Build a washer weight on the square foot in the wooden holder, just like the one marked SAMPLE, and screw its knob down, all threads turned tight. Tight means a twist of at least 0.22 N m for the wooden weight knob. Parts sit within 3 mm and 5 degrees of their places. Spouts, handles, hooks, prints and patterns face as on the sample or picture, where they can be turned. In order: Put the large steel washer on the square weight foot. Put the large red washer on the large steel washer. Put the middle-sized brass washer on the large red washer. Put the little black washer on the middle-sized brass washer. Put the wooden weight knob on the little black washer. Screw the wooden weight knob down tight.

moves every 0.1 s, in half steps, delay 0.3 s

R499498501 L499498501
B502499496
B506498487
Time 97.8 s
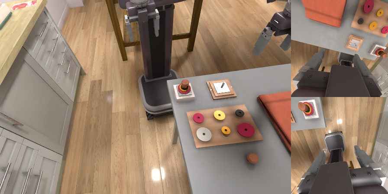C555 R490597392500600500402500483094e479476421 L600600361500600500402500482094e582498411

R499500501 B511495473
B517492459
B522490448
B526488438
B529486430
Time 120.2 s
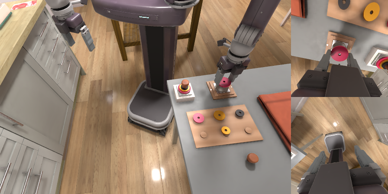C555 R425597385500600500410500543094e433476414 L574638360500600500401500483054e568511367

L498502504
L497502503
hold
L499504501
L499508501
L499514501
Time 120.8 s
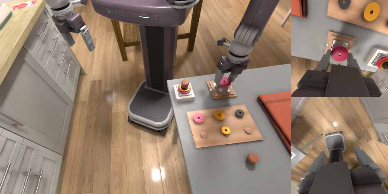C555 R425597385500600500410500543094e433476414 L573638360500600500401500483054e568511367

L499498501
hold
hold
hold
hold
hold
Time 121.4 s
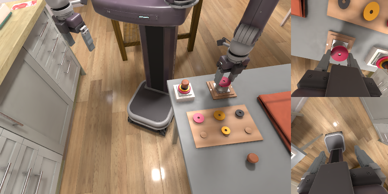C555 R425597385500600500410500543094e433476414 L573638360500600500401500483054e568511367

hold
L499500501
L499502501
hold
L497502503
hold
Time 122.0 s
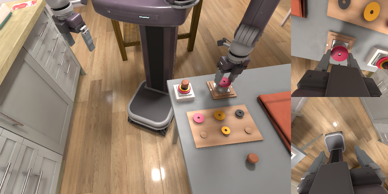C555 R425596385500600500410500543094e433476414 L574638360500600500401500483054e568511367

L497502503
L497502503
L497504503
hold
L497502503
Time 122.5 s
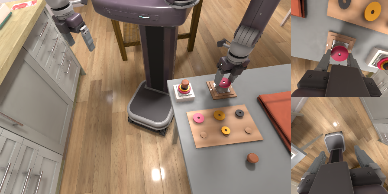C555 R425596385500600500410500543094e433476414 L574639360500600500401500483054e568512367

L497504503
L497504503
L497504503
hold
L497502503
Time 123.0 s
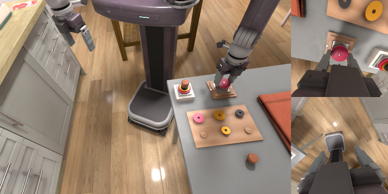C555 R425596385500600500410500543094e433476414 L574640360500600500401500483054e568514367

L497504503
L497504503
L497504503
hold
hold
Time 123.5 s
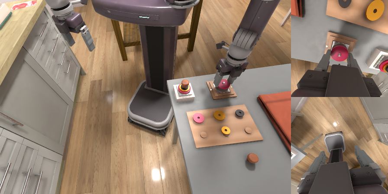C555 R425596385500600500410500543094e433476414 L574641360500600500401500483054e568515367

hold
L499504501
L497502500
L496502501
L494504503
hold
L496502504
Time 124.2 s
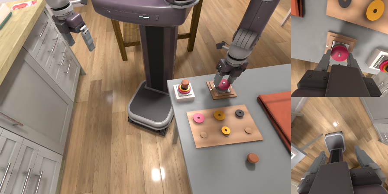C555 R425597385500600500410500543094e433476414 L574641360500600500401500483054e568515367

hold
L497502505
L497504505
L498504504
L500502503
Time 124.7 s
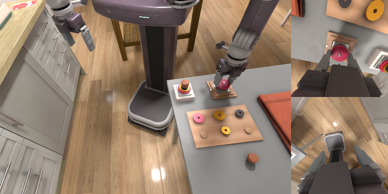C555 R425597385500600500410500543094e433476414 L574641360500600499401500483054e567515367

L501502501
L500504500
L500504497
L500502494
L499502496
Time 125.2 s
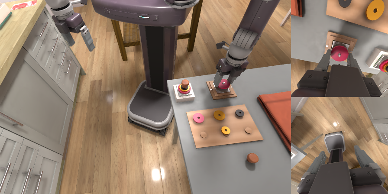C555 R425597385500600500410500543094e433476414 L574641360500600500401500483054e568515367

L497502497
hold
L499500501
hold
L500502500501500499500
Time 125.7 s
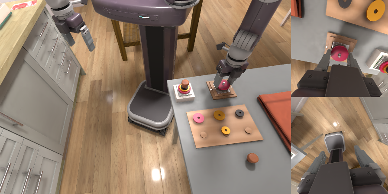C555 R425596385500600500410500543094e433476414 L574642359500600500401500483054e568515366

L500502500
L499504501
L499502501
L499502501
L500502503
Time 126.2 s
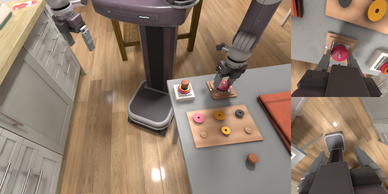C555 R425596385500600500410500543094e433476414 L574643359500600501401500483054e568516365

L500504503
L499502501
L499502501
L499502501
L499504501501500501500
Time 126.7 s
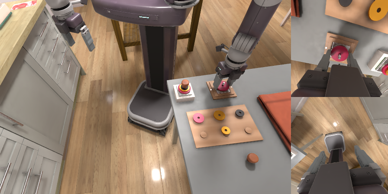C555 R425596385500600500410500543094e433476414 L574644360500600501401500483054e568518366

L499504501
hold
L499506501
hold
L500504503500500500500
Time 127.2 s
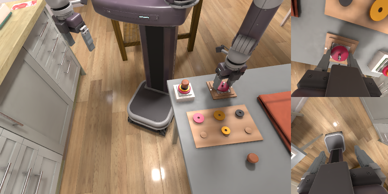C555 R425596385500600500410500543094e433476414 L574645359500600501401500483054e569519365

hold
L498502504500500500500
L497504503500500500500
L500498500
hold
